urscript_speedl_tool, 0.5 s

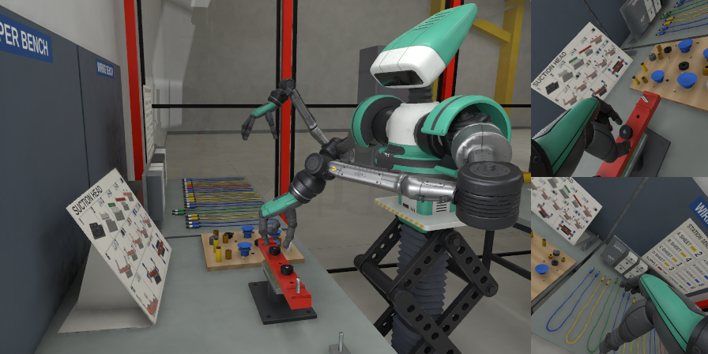R -18 158 1518, -1 100 0, -98 0 -22, 96, tips 15 -12 123, 21 106 124, 4 106 125, -13 107 122, -28 104 102. L 28 348 908, -1 100 1, 96 1 -29, 18, tips 15 -24 124, 15 -70 126, 7 -44 74, -10 -40 66, -21 -39 60. Base. Camera 463, 0 20 98, 100 -1 0

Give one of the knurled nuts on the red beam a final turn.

speedl(in_tool([0.000, 0.000, 0.000, 0.00, 0.00, 0.00]), a=5) # right
rq_move(0) # right
set_thumb([0.000, 0.000, 0.000]) # right
set_index([0.000, 0.000, 0.000]) # right
set_middle([0.000, 0.000, 0.000]) # right
set_ring([0.000, 0.000, 0.000]) # right
set_little([0.000, 0.000, 0.000]) # right
speedl(in_tool([0.000, -0.001, -0.007, 0.00, 0.00, 0.00]), a=5) # left
rq_move(178) # left
set_thumb([0.001, 0.018, 0.004]) # left
set_index([0.003, -0.021, 0.004]) # left
set_middle([-0.002, -0.002, 0.018]) # left
set_ring([0.000, 0.000, 0.000]) # left
set_little([0.000, 0.000, 0.000]) # left
set_base([0.000, 0.000, 0.000])
